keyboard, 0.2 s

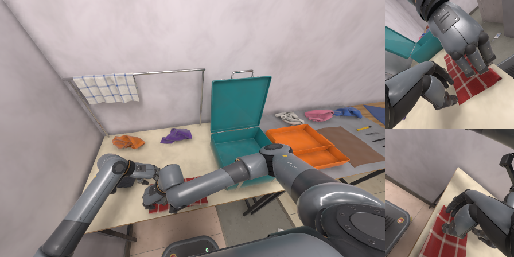R -148 624 162, 12 99 1, -99 12 -12, 28, tips 17 25 123, 26 69 125, 6 69 125, -15 69 121. L -200 626 258, 2 100 1, -97 3 -22, 28, tips 16 -25 124, 26 -69 125, 6 -69 125, -15 -69 121. Base. Head -10 45. Camera 683, 0 71 71, 100 0 0

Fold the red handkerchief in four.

R> a21 f8 s8 q2 j2 L> d1 f6 s4 i1 e1 l3
